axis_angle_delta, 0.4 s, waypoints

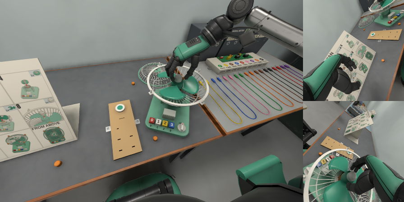R 433 -239 192, 1 0 -100, 22 97 0, 39, tips 15 20 125, 24 73 125, 6 74 125, -10 40 66, -21 39 59. L 302 390 245, 0 0 -100, -83 55 0, 39, tips 15 -20 124, 24 -74 125, 6 -74 125, -10 -40 66, -21 -39 59. Base. Camera 153 -26 446, 59 -23 -77, -30 -95 5

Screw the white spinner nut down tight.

right position: 0.2 -0.1 -0.2; rotation: 0.00 0.01 1.00 49.1; gripper: 2.4; thumb: 0.0 0.7 0.0; index: 0.0 -0.8 0.0; middle: 0.0 -0.7 0.0; ring: 0.0 0.0 0.0; little: 0.0 0.0 0.0
left position: 0.0 0.0 -0.1; rotation: 0.29 0.07 -0.95 0.1; gripper: 3.9; thumb: 0.0 0.0 0.0; index: 0.0 0.0 0.0; middle: 0.0 0.0 0.0; ring: 0.0 0.0 0.0; little: 0.0 0.0 0.0
base: 0.0 0.0 0.0
